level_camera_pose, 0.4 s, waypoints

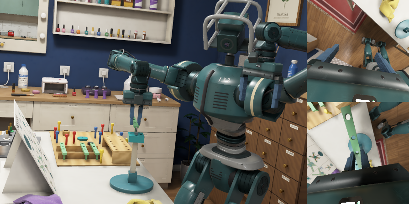R -36 364 1567, 0 100 -1, 99 1 15, 17. L 342 185 1250, 0 100 0, -64 0 77, 110. Base. Camera 603, 2 17 98, 100 -10 0
R491591642500600499599501515017 L586546562500600500436500577110 B500500500

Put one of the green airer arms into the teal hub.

R491593642500600499599501515000
